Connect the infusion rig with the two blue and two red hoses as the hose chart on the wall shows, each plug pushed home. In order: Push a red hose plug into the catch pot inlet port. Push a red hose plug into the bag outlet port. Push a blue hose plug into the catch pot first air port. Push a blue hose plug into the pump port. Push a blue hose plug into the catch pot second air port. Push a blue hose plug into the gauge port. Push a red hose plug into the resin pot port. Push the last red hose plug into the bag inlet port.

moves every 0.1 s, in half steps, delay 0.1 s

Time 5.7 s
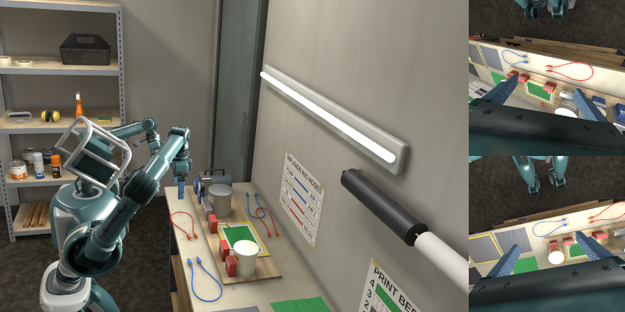C522 R460674578500600500472500596110e442635506 L428704680532586460499542591110e342688694

L538532502491528480500e535558522
L544530497494530481500e542548518
L551528488497532481500e550540516
L552526483499534482500e555534513
Re502496499 L556522476503534480500e559522511
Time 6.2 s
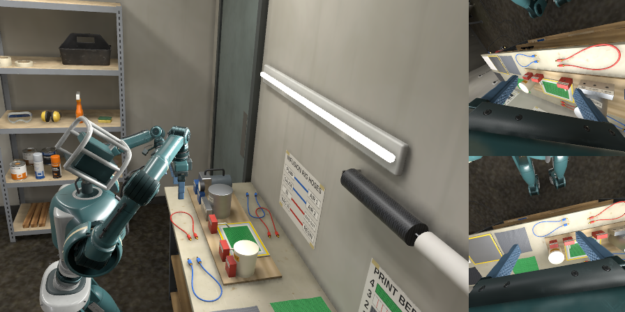C522 R460674578500600500472500596110e442635506 L440712679534576445531546583110e354700699

Re502502499 L556516474506534481500e559510509
Re500506500 L555510472509534484500e563500507
Re498504501 L553508471512536484500e564492504
Re500502500 L550504470513534486500e558484502
L546502472516530487500e555476497
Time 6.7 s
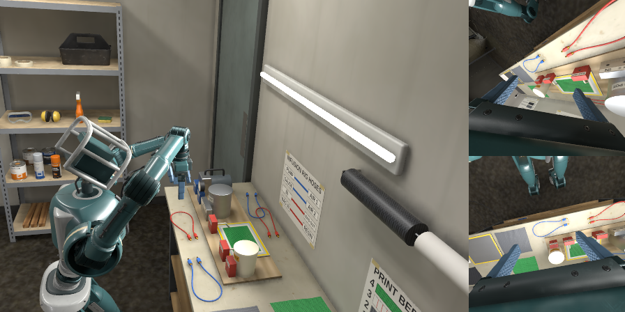C522 R460674578500600500472500596110e442636506 L454715671527576441563532570110e370700700

L542500477518528488500e553472496
L537496480519528489500e545468494
L533494484518524490500e537466493
L530492488519522492500e534462491
L526492493519520492500e529466491
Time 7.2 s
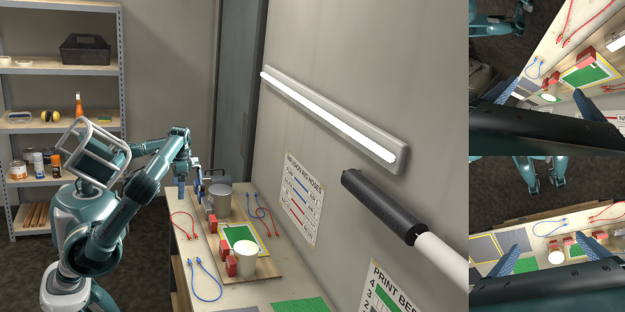C522 R460674578500600500472500596110e443635506 L465714666519584449583514554110e382691699

L522492495519516492500e525470491
L518492499518514495500e518468490
L514490501514512497500e518472490
L510490501511510496500e510476492
L508494502510506497500e506482494
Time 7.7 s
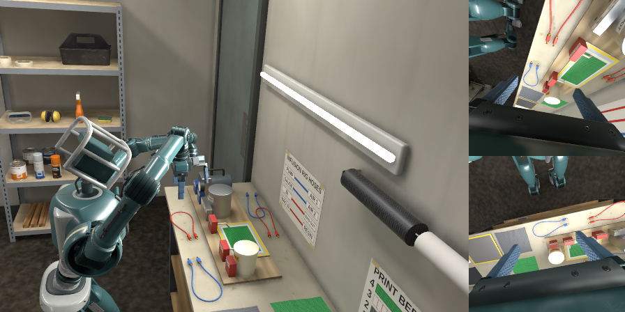C522 R460674578500600500472500596110e443636506 L469712665518589458589503545110e387684696

L505496502506504499500
L503498501504504500500
L502498499502502499500
hold
L500500500
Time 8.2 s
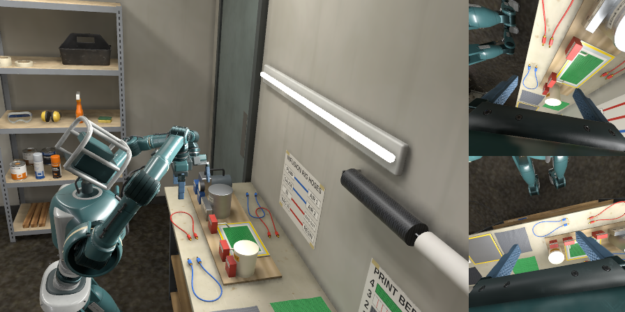C522 R460674578500600500472500596110e443636506 L470711665518591462591500542110e388682696

hold
R501502497 L500504500500500500460
R503508480501504497500 L500522500500500500460
R507516459502510492500 L500548500500500500460e491512505
R513524432504516486500e481504424 L500578500500500500460e488522507
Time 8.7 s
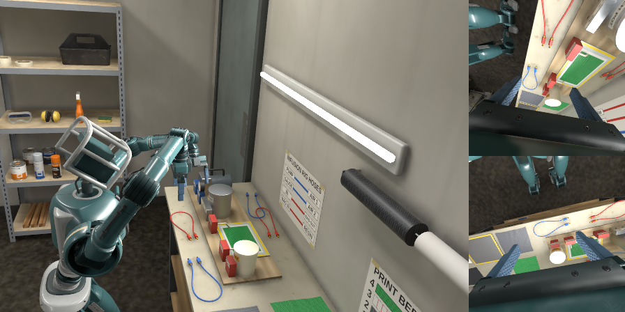C522 R461676574503600501475500597110e442636501 L470716665518591462591500542087e387684696

R515534410504520482500e484516404 L500600500500500500460e489530508
R516538400503524480500e495534395 L498610501500500500460e491534509
R518540395501524481500e506552394 L498616501500498500460e495534507
R519538394501524481500e507562400 L500614500502498499468
R519538394500524479500e500570404 L500614500
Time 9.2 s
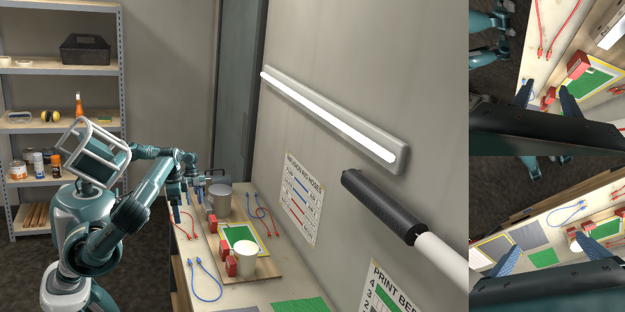C522 R465685548520598501496499600110e441646474 L470745665518591462591500542042e385692698

R518538392498526480500e486568412 L499602503
R518538392498526480500e482574417 L499592503500500500500
R518538392496524480500e485584422 L499572503
R518538392496524480500 L500550500
R516534400495524482500 L500526500
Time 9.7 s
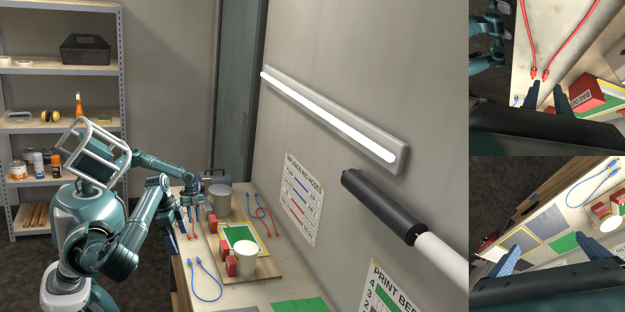C522 R470696519538592494518499598110e436668452 L470767665518590461591500542028e387698698

R512528414494520485500 L500508500
R509522433495516487500
R509516450495512491500
R505508472
R501504490
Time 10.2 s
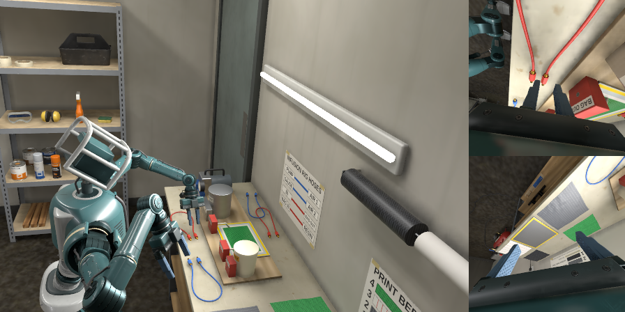C522 R472701503545588485531500595110e432683444 L470768665518591461591500542028e387699698

L500500500
R500500500500500500500
hold
L503510494501502502500
L507522485
L509532479501502502500
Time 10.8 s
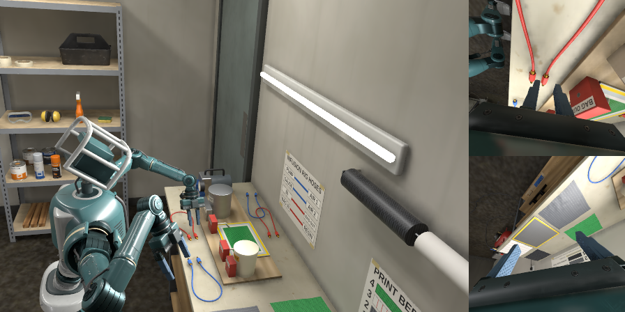C522 R472701503545588485531500595110e432683444 L471771663517591462591500541028e389699698

L511534478502504499500
L510536481
L507534485
L505528488
L502520492
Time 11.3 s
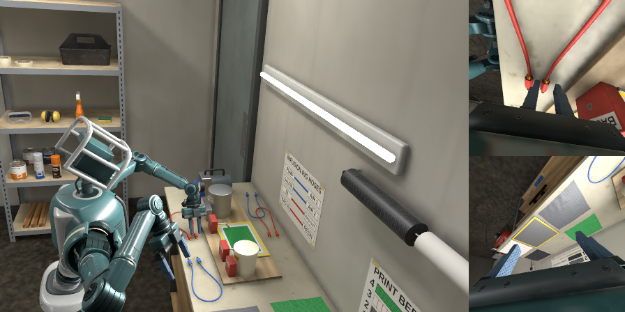C522 R472701503545588485531500595110e432683444 L473778659517591462592500539028e394703696

L502510495
hold
L502502499
hold
L502502499500500500472
hold
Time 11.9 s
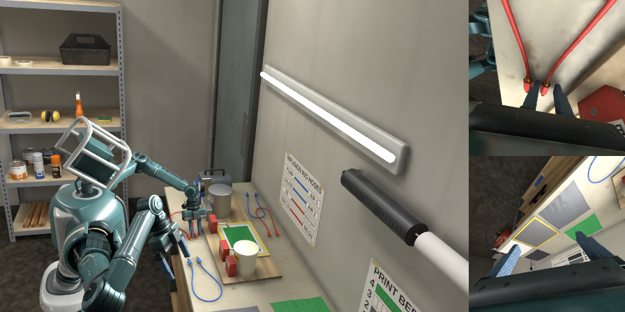C522 R472701503545588485531500595110e432683444 L473780658517591462592500540022e395703696

L499502498
hold
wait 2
L500500500
L500486500
L499466498498500501500
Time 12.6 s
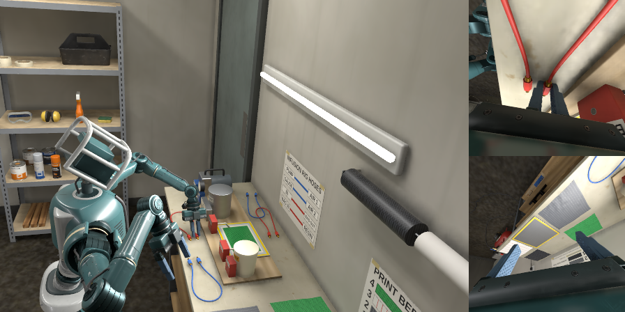C522 R472701503545588485531500595110e432683444 L473778658517591462592500540015e394703696

Re499500498 L500434496495498498500e482474505
L499410494488494495500e473470508
L500396491481490490500e458478511
L498392488474488487500e449484512
L499388485471486484500
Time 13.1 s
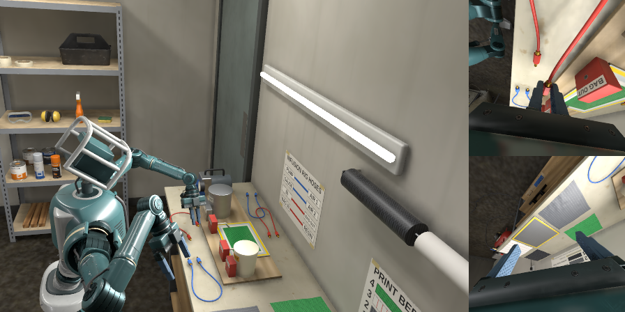C522 R472701503545588485531500595110e432683444 L473753656527583450588500547015e386697698

L500386487471486484500
L500386488471486484500
L500386488472486481500
L500384487472486481500
L500384488473486480500
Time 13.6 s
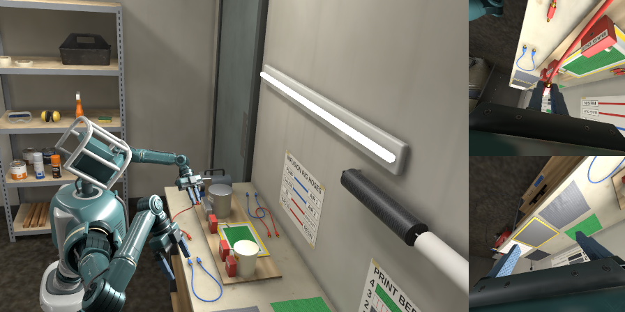C522 R472701503545588485531500595110e432683444 L472725653544564437582500557015e374696700

L500386491473486480500e466494500
L500384491472486479500e463490500
L500382491474486478500
L500384491476484477500
L498384492476484477500
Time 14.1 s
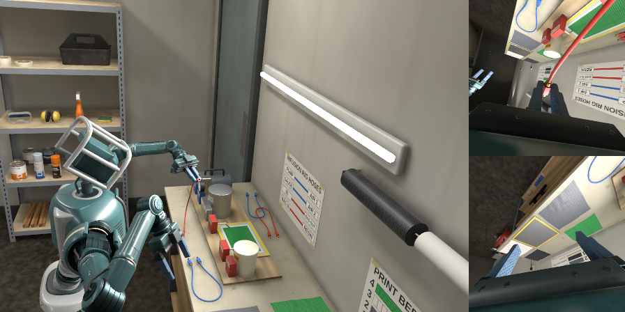C522 R472701503545588485531500595110e432683444 L472694651563539432574500568015e366694700

L497386495476486477500
L499384494479488478500
L499384494481488478500
L497386495488492486500e512476498
L498388496e523462496
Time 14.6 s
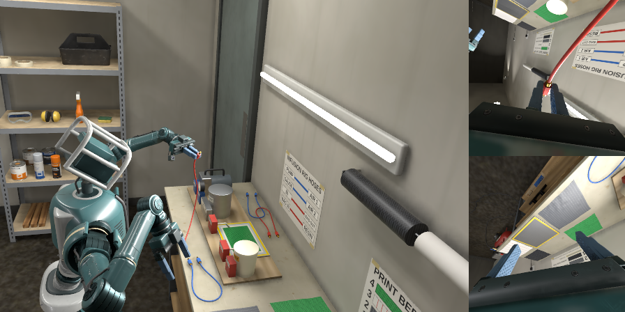C522 R472701503545588485531500595110e432683444 L471664649575514435566500575015e365692700

L499398498
L499410498
L500426500
L500444500
L500468500
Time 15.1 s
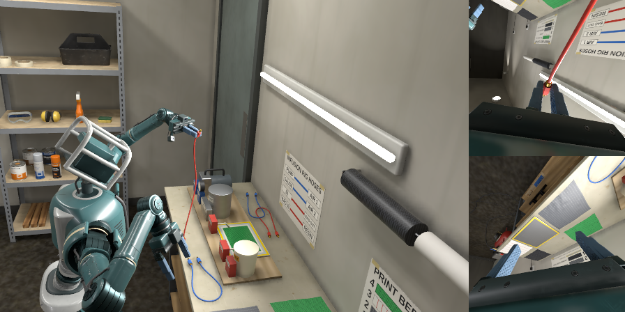C522 R472701503545588485531500595110e432683444 L471642649575514435566500575015e373682698

hold
hold
L500500500
hold
L500486500500498500500
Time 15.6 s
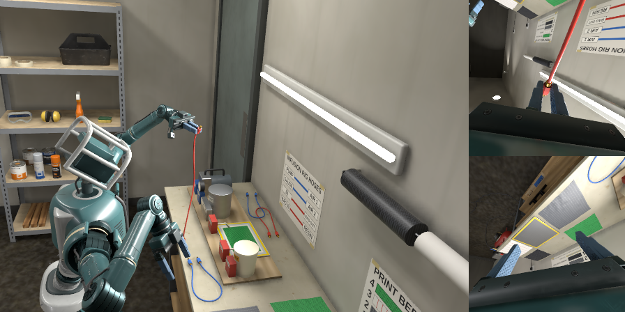C522 R472701503545588485531500595110e432683444 L471641649575514435566500576015e373682698

L501458502500492500500
L501442502500488500500
L503450501500486500500e503468489
L504470503500486500500
L505484504499486498500
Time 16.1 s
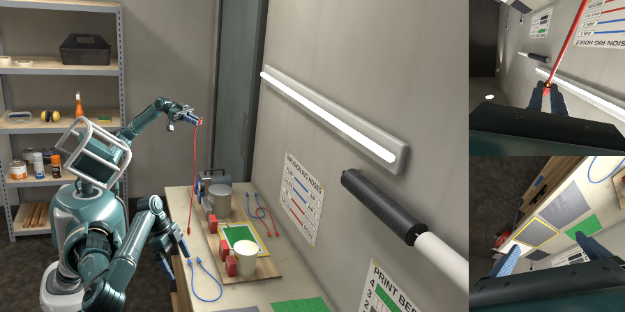C522 R472701503545588485531500595110e432683444 L472630649581514443558500582015e375675696

L509496504499486498500
L515498503500486500500
L522494502500486500500
L528488501500488500500
L535484501500486500500
